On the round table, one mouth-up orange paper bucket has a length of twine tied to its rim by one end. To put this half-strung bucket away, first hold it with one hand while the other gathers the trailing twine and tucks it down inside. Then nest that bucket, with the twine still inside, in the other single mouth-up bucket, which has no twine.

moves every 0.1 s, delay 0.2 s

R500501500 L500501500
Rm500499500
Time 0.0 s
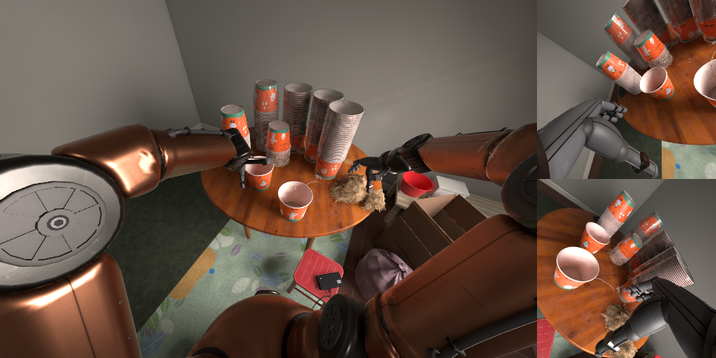C545 R579611357500600500473500596081t513490603i518589604m503590605r489590602e569530269 L477609360501600501526501404080t513510603i518411604m503411605r489410602e452533269

Ri498500500m500484499r500491501
Ri496500500m500463488r500464495
Ri496500500m501453468r502447473
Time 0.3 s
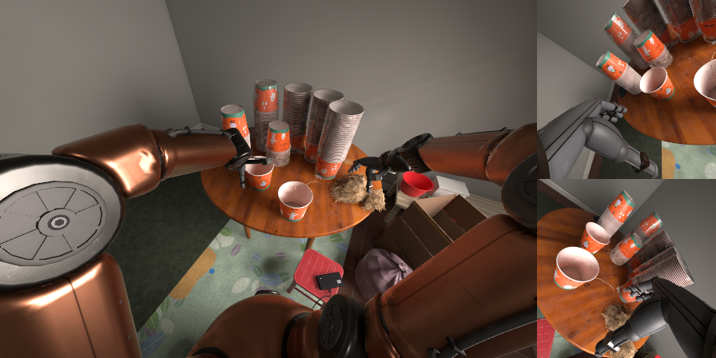C545 R579611357500600500473500596081t513490603i518589604m503589605r489590602e569530269 L477609360501600501526500404080t513510603i518411604m503411605r489410602e453533269

Ri497500500m502465463r502457456
Rr502481464
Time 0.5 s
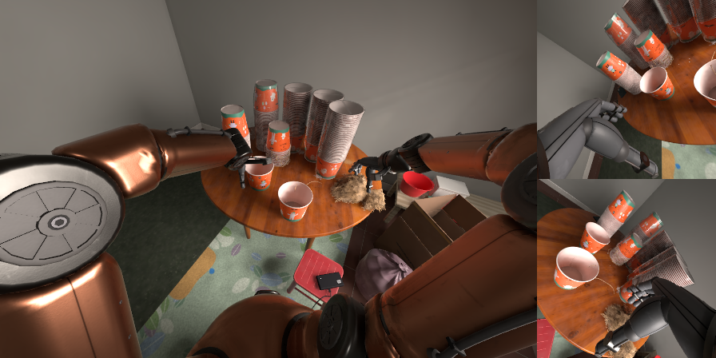C545 R579611357500600500473500596073t513490603i515589604m503561599r489565601e569530269 L477609360501600501526500404080t513510603i518411604m503411605r489410602e453533269

Rr501496481
Rm500499494
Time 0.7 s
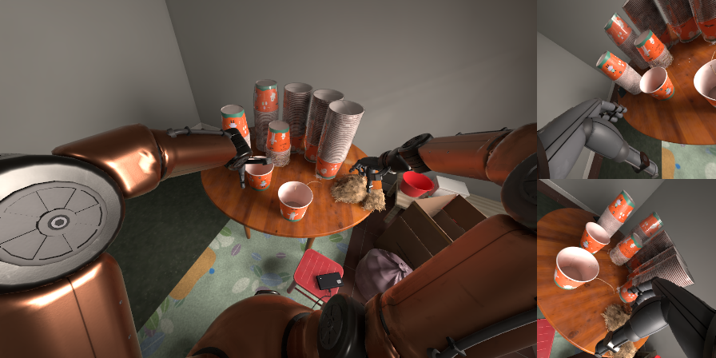C545 R579611357500600500473500596061t513490603i513589604m505538572r491534569e569530269 L477609360501600501526500404080t513510603i518411604m503411605r489410602e453533269

Rm500500496r500500495
R500503499 L500503499
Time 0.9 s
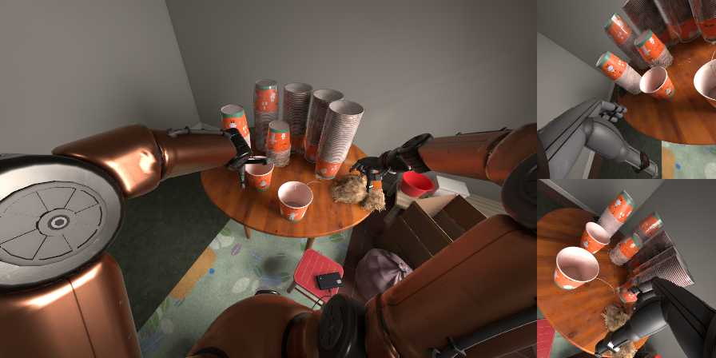C545 R579611357500600500473500596061t513489603i513589604m505536566r492533559e569530269 L477609360501600501526500404080t513510603i518411604m503411605r489410602e453533269

R500507499e499505499 L500507499e499505499
R500509500e499509498 L500509500e499509499
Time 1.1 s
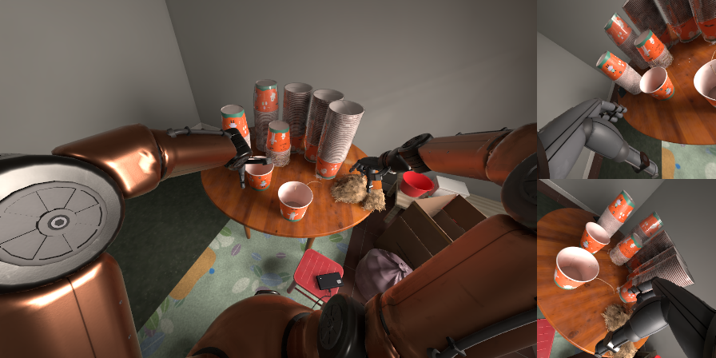C545 R579611357500600500473500596061t513489603i513589604m505536563r492533557e569530269 L477609360501600501526501404080t513510603i518411604m503411605r489410602e453533269

R500506500 L500506500
hold
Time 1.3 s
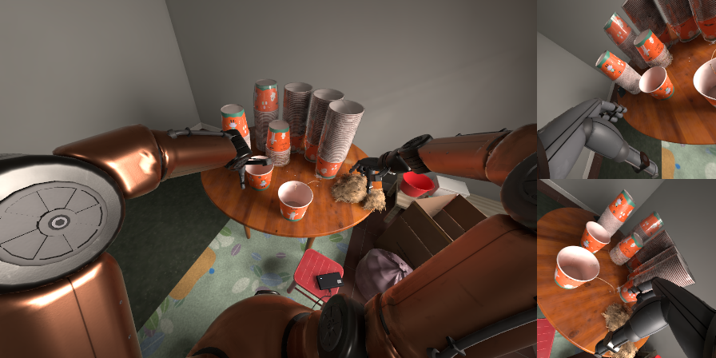C545 R579612357500600500473500596061t513489603i513589604m505536563r491534555e569529269 L477609359500600501526500404080t513510603i518411604m503411605r489410602e453532270

hold
hold
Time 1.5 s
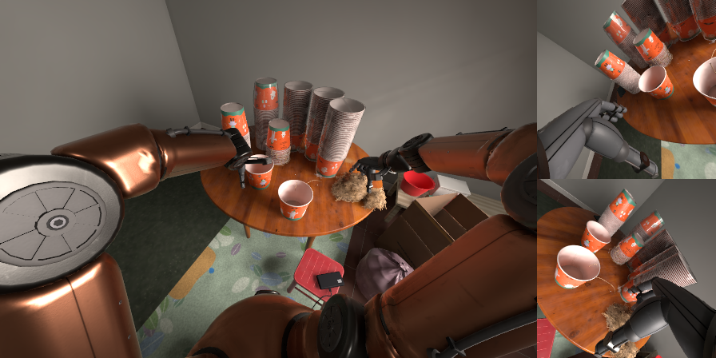C545 R579611357500600500473500596061t513489603i513589604m505536563r491534555e569530269 L477609359501600501527500404080t513510603i518411604m503411605r489410602e452533269

hold
R495505506500499500500t500507501i500493501 L503504500501503500500t500491501i500509501m500509500r500510500
R490508512500498500500t500511498i500489497 L507507501502507499500t500489501i500512501m500512500r500512500
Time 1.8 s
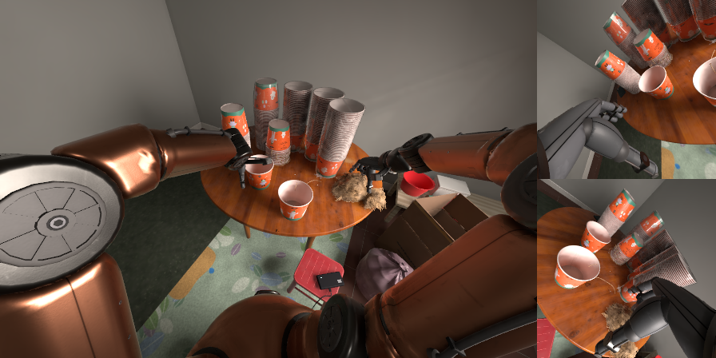C545 R579611357500600500473500596061t513489603i513589604m505536563r491533555e569530269 L477609359501600501526501404080t513510603i518411604m503411605r489410602e452533269

R484512521500497500500t500512494i500486490 L513511503503512499500t500487501i500513500m500512500r500512500
R479516529500497500500t500512488i500488487 L517514504504515499500t500488500i500511500m500512500r500512500
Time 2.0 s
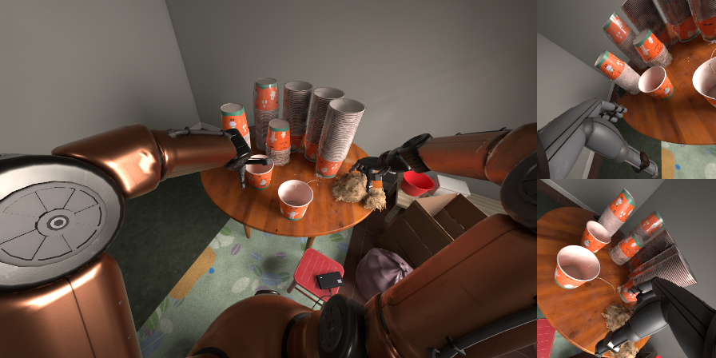C545 R579612358500600500473500596058t513491604i513587604m505536563r491533555e569530270 L478609360501600501525501403080t513508604i518414605m503413605r489412602e453533270

R475520535500496500500t500511488i500490490 L521517504504518499500t500489500i500512500m500512500r500512500
R472522538500495500500t501512493i501490496 L523518504505521499500t500489500i500507500m500512500r500511500
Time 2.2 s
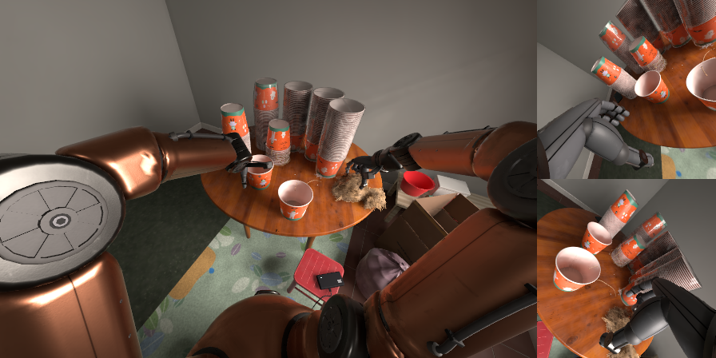C545 R575614362500600500471500596043t513500602i513576601m505536563r491533555e570531274 L480611360502600503516503401064t513500605i518423605m503422605r489421602e452533270

R471522539500495500500t501511497i501490499 L524519504505522498500t500496500i500505500m500505500r500505500
R471521539501495500500t501510499i501488500 L523519504505522498500t500497500i500503500m500504500r500503500
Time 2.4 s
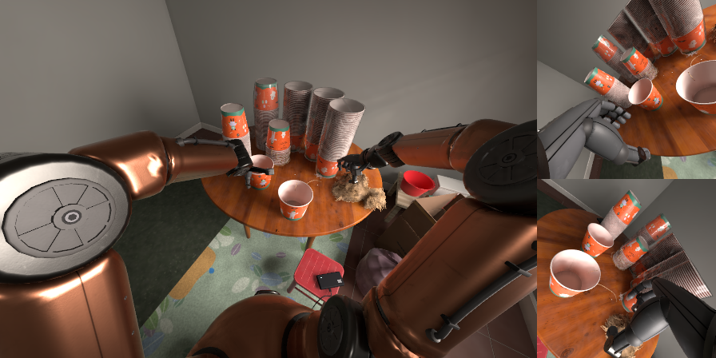C545 R570618369500600500468500595032t513508594i513569593m505536563r491533555e571534281 L485614361503600506503506400050t513493605i518430605m503429605r490429602e453534272

R471521538501495500500t501510499i501495500 L523519504505522498500t500501500i500501500m500501500
R471522538500495500500i501495500 L524518504506521498500t500492499i500505499m500503499
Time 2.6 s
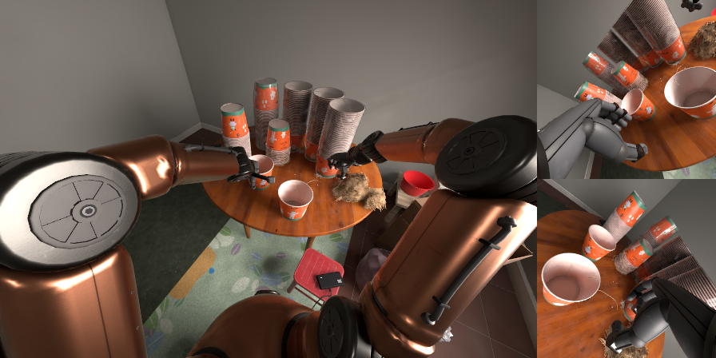C545 R563623378500600500464501593022t514515591i514562592m505536563r491533555e570538290 L490618362505599509486510401041t513488605i518434605m503435605r490434602e453535274

R471523538500496500500 L524518505506521498500t500498500i500501500m500501500r500501500
R472525538501496500500t499496500i500496499m500500499 L525519504505522498500t500493499i500505500m500502500
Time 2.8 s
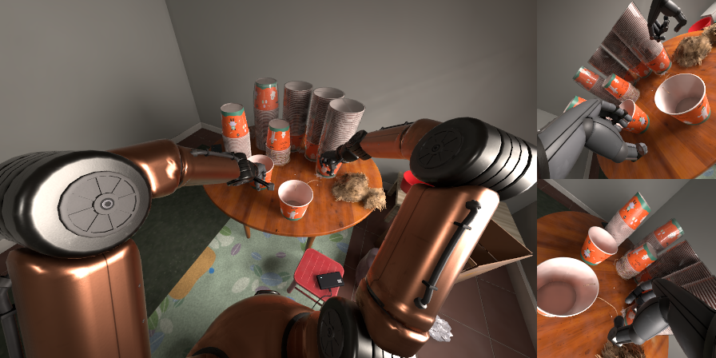C545 R557627387500600500460500592014t514520591i514557592m505536563r491533555e568543299 L495622363508599512470514406039t513487605i518435605m503436605r490435602e454538277

R474530536501496500500t500502498i502490496m500500498r500501498 L523520505505522498500t500501500i500499500m500499500
R476534532500497500500t500502500i500499500m500501500r500501500 L523522505505521498500m500499500
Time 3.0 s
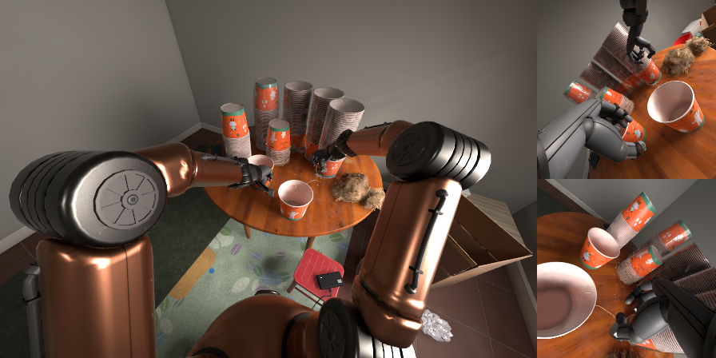C545 R551632395500600499457501590009t515524590i515555592m505536563r491533555e565549307 L501626364512598515455518412033t513484604i518438605m503437605r490435602e456540280

R482536524m500500501r500500501 L526530504505520499500e499527525
R488536517m500500501 L526537504504517499500t500502500
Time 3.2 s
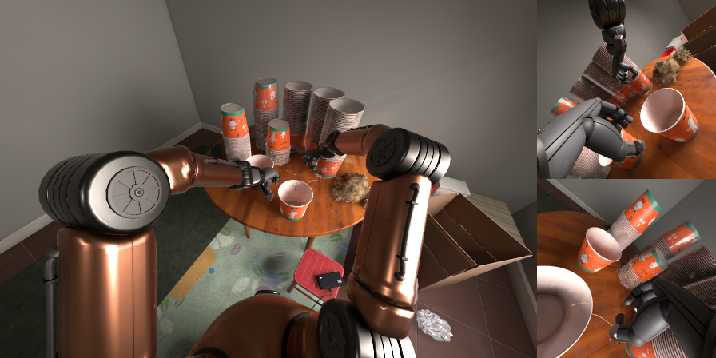C545 R545638403500600500454500589009t514522590i515551591m505536562r491534555e562557315 L506630365516598516442522422031t513482604i518439605m503437605r490436602e453545286

R491529512 L520539503503510499500
R494520507 L514538502501504499500
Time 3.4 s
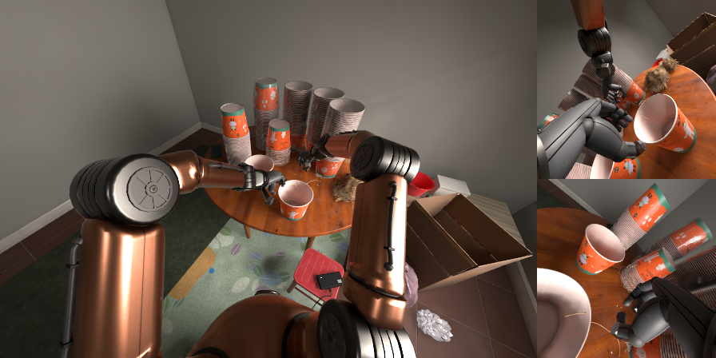C545 R541646409500600499453501588006t514525590i515551591m505537562r491534555e559565321 L512636366519597517431525433034t513484604i518437605m503436605r490436602e453551291

R497510503 L508530501500501500500
L506521500
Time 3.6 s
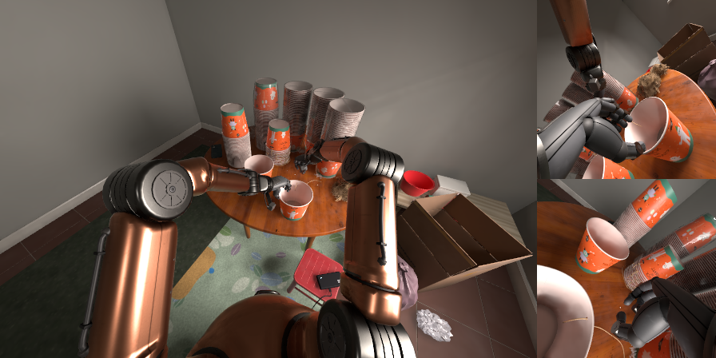C545 R538653412500600499453501589007t514526590i515553592m505536563r491534556e558571324 L517644367521596517425527439035t513485604i518437605m503436605r490436602e454558297

L503511500
hold
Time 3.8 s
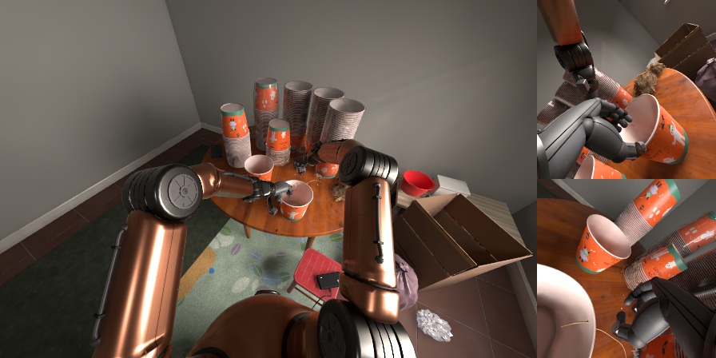C545 R538655413500600500454500589007t514526590i515553592m505536563r491534556e557573325 L519651367521596517425527440036t513485604i518437605m503436605r490436602e456563300

hold
hold
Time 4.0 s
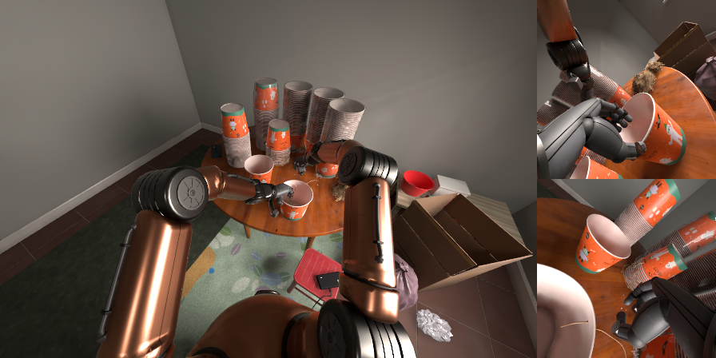C545 R538655413500600500454500589007t514526590i515553592m505536563r491534556e557573325 L520654368521596517425527440036t513485604i518437605m503436605r490436602e458565301

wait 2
R500501499 L500502498
hold
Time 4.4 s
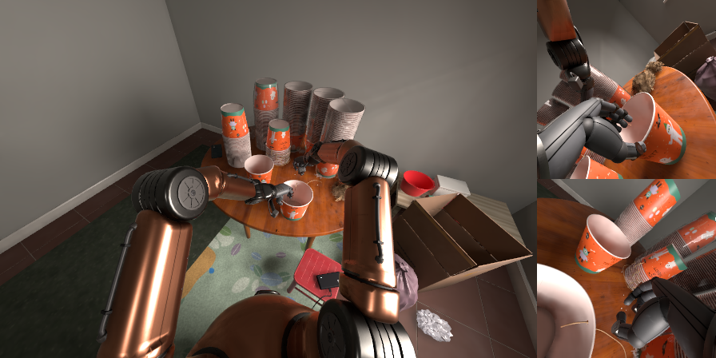C545 R538655413500600500454500589007t514526590i515553592m505536563r491534556e557573325 L520654368521596517425527440036t513485604i518437605m503436605r490436602e458565301

L501501499
hold
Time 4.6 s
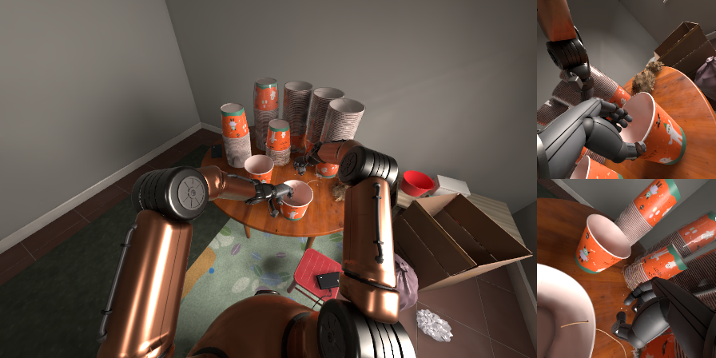C545 R538655413500600500454500589007t514526590i515553592m505536563r491534556e557573325 L520654367521596517425527440036t513485604i518437605m503436605r490436602e458564300

R500501500
L500502500t500495500i500504500m500505500r500505500
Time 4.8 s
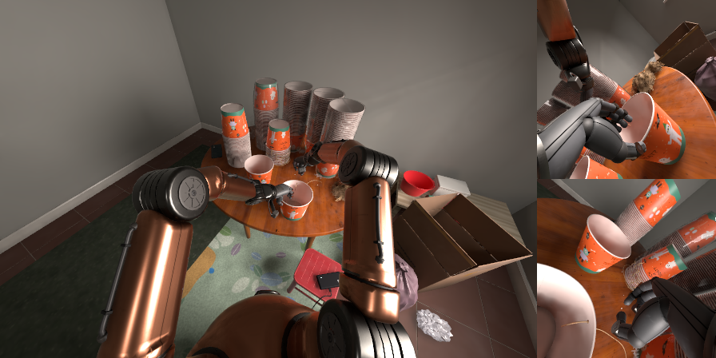C545 R538655413500600500454500589007t514526590i515553592m505536563r491534556e557573325 L520654367521596517425527440036t513485604i518437605m503436605r490436602e458564300

L500507500
L501513501i500504500m500505500r500505500
L502518501t500496500i500504500m500505500r500505500
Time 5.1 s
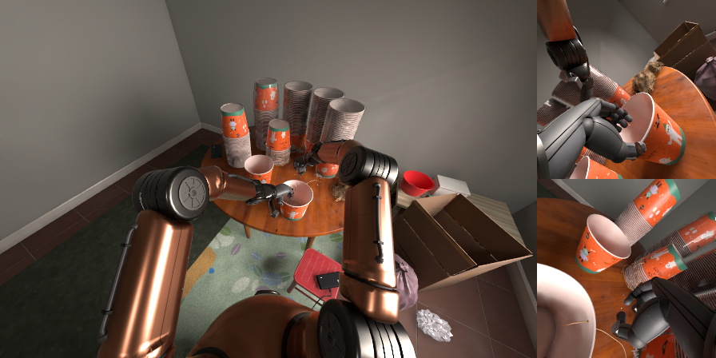C545 R538655413500600500454500589007t514526590i515553592m505536563r491534556e557573325 L520654367521596517425527440036t513485604i518437605m503436605r490436602e458565301

L503520502i500504500m500505500r500505500
L503518503t500496500i500504500m500505500r500505500
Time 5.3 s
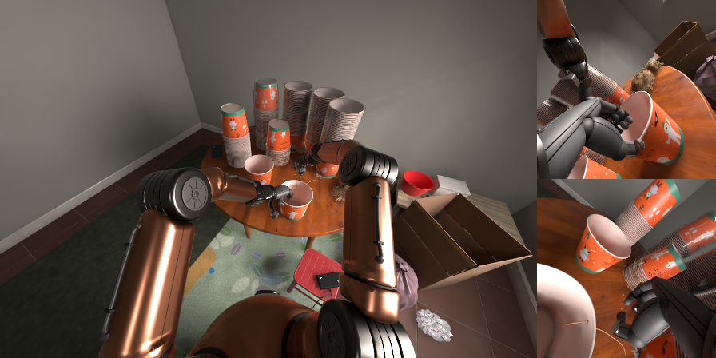C545 R538655413500600500454500589007t514526590i515553592m505536563r491534556e557573325 L520657368521596517425527440027t513481604i518441605m503441605r490441602e459566301

L503515502t500496500i500504500m500505500r500505500
L502509501t500496500i500504500m500505500r500505500
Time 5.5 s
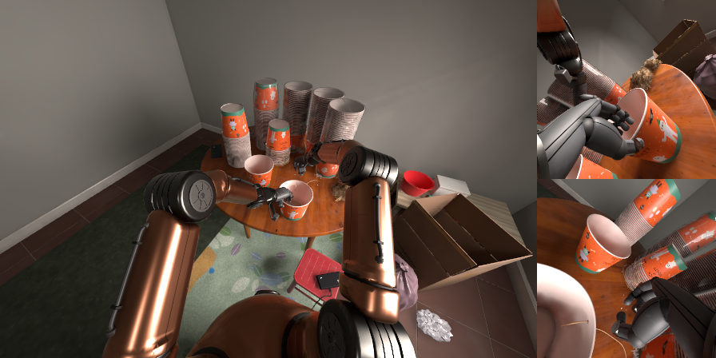C545 R538655413500600500454500589007t514526590i515553592m505536563r491534556e557573325 L520661368521596517425527440023t513479604i518443605m504444605r490444602e461569303

Lt500496500i500504500m500505500r500505500
Lt500496500i500504500m500505500r500506500
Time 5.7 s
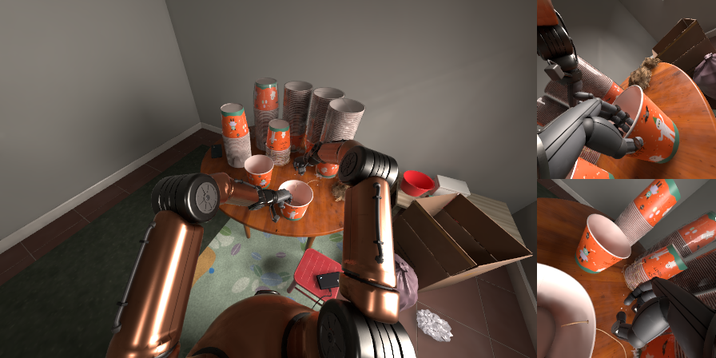C545 R538655413500600500454500589007t514526590i515553592m505536563r491534556e557573325 L521664369521596517425527440018t513477604i518445605m504447605r490447602e462572304

Lt500496500i500504500m500505500r500506500
Lt500496500i500504500m500505500r500506500
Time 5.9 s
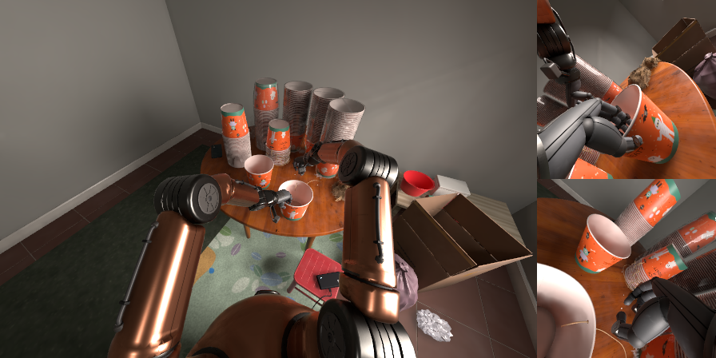C545 R538655413500600500454500589007t514526590i515553592m505536563r491534556e557573325 L521665369521596517425527440013t513475604i518448605m504450605r490450602e462572304

Lt500496500i500504500m500505500
Lt500495500i500504500
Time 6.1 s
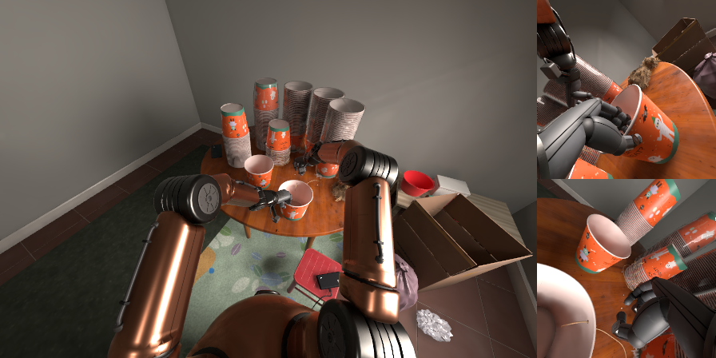C545 R538655413500600500454500589007t514526590i515553592m505536563r491534556e557573325 L521665369521596517425527440008t513472604i518450605m504453605r490454603e462572304

Lt500495500i500505500
Lt500495500i500505500
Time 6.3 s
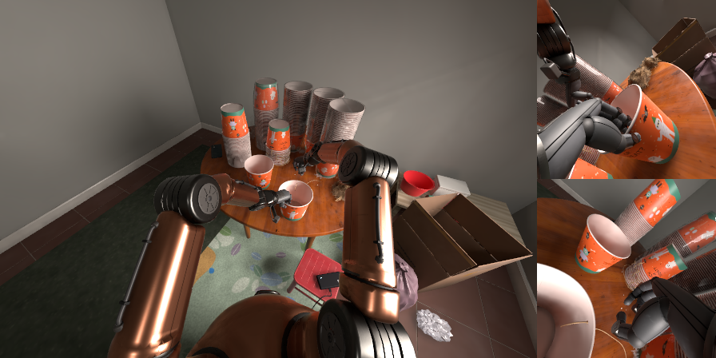C545 R538655413500600500454500589007t514526590i515553592m505536563r491534556e557573325 L521665369521596517425527440003t513470604i518452605m504456605r490457603e462572304

Lt500498499i500501499r500504500
Lt500494498i500503498m500502499
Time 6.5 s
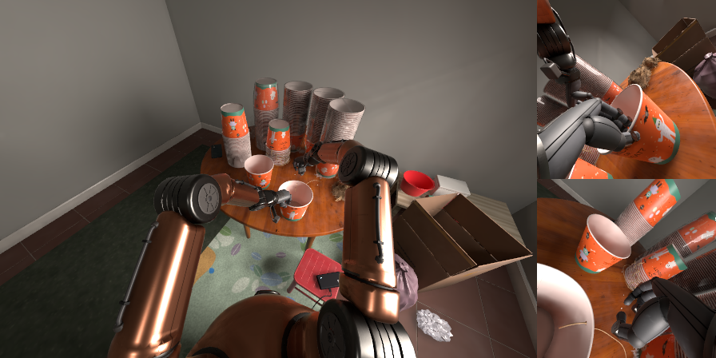C545 R538655413500600500454500589007t514526590i515553592m505536563r491534556e557573325 L521665369521596517425527440000t513468605i518455606m504458606r490457602e462572304

L499501499t500491496i499504497m500503498
L495501498r500502499
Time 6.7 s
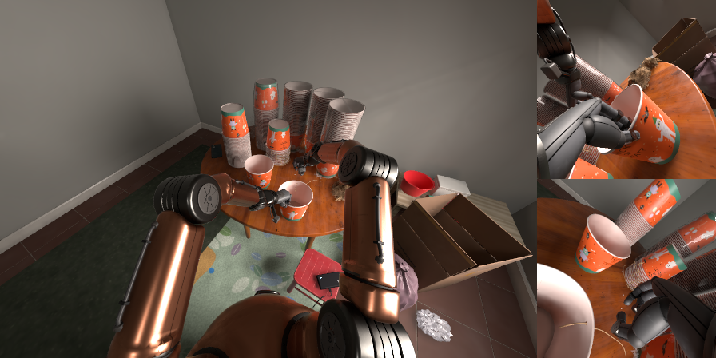C545 R538655413500600500454500589007t514526590i515553592m505536563r491534556e557573325 L521665369521596517425527440000t513467605i518455606m504458606r489458603e462572304

R500502500 L489500497t500492497i500505498r500502499
R500507500 L483499495i500506498
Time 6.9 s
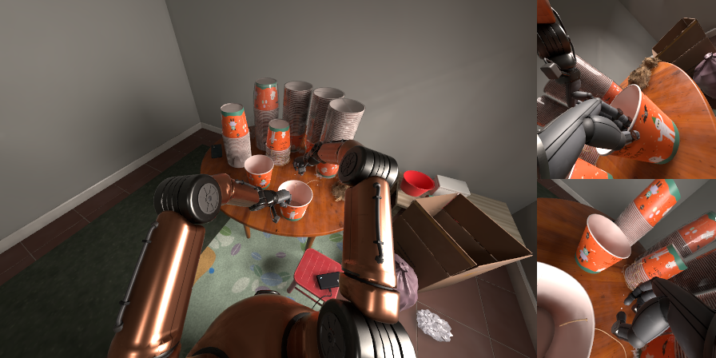C545 R538655413500600500454500589007t514526590i515553592m505536563r491534556e557573325 L521665369521596517425527440000t513466604i518455605m503459605r489460603e462572304

R500514499 L478498493
R500518499 L475499492r501502499
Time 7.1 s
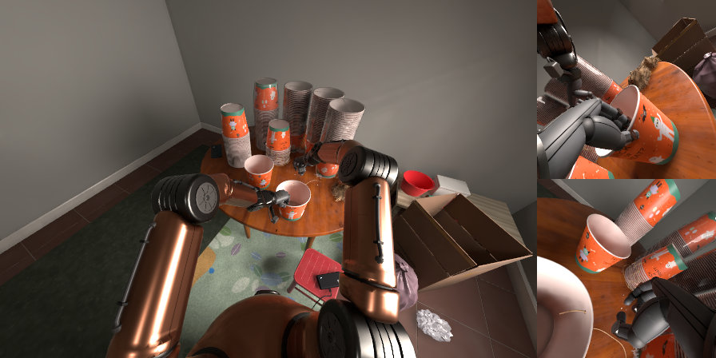C545 R538655413500600500454500589007t514526590i515553592m505536563r491534556e557573325 L520665368521596517425527440000t513466604i517455605m503459605r489460603e461571304

R500521500 L475499492
R500521500 L474500493
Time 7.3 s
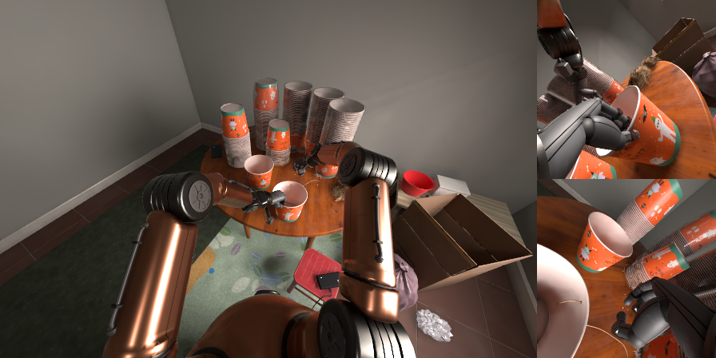C545 R538658413500600500453500588007t514526590i515553592m505536563r491534556e557575326 L514664367521596517425527440000t513466604i518455605m503459605r489460603e458570303

R500521500 L474501493
R500521500 L474501492
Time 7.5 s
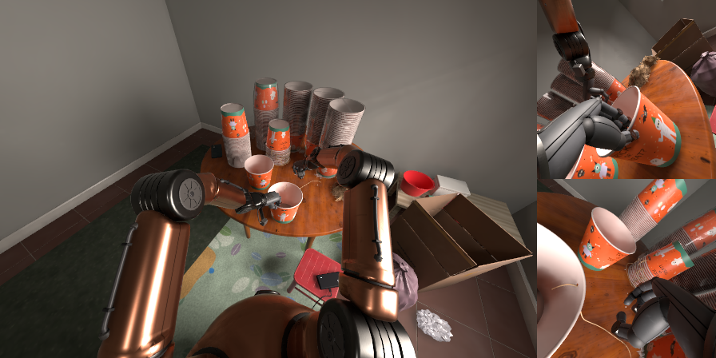C545 R538663413500600500454500589007t514526590i515553592m505536563r491534556e558577327 L509664365521596517425528440000t513466604i518455605m503459605r489461603e454568302

R500521499 L475501492
R500521499 L475501492
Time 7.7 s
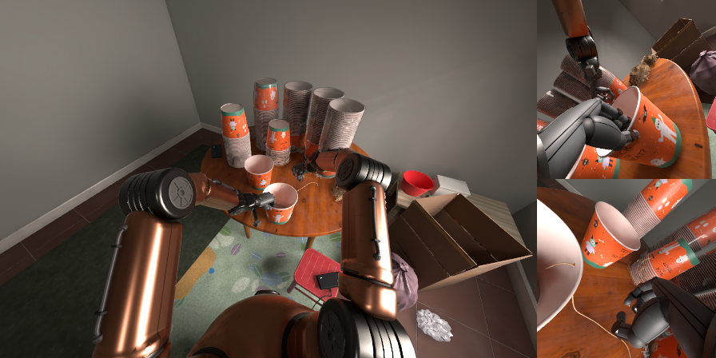C545 R538667413500600500453500589007t514526590i515553592m505536563r491534556e558580328 L503664364521596517425528440000t513466604i518455605m503459605r489461603e450567301

R500521500 L474502492e487494494
R500521500 L475503493
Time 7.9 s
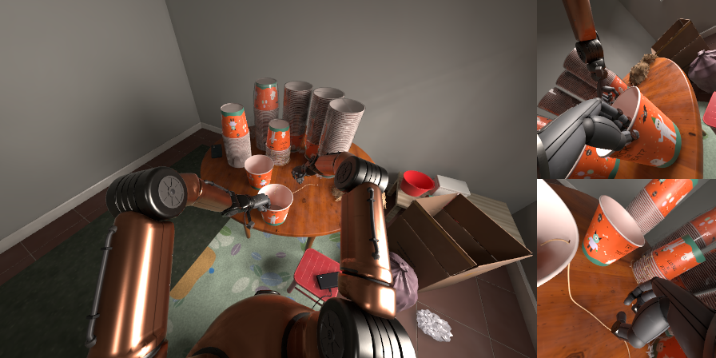C545 R538670413500600500454500589007t514526590i515553592m505536563r491534556e559584329 L499664362521596517425527440000t513466604i518455605m503459605r489461603e446565300

R500521500 L477504493
R500519500 L482503495
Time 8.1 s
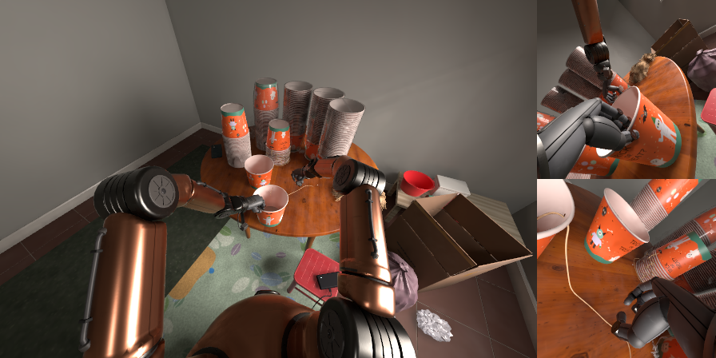C545 R538676413500600500453500589007t514526590i515553592m505536563r491534556e559587329 L492663361521596517425528440000t513466604i518455605m503459605r489461603e443564299

R500516500 L486503496
R501510500
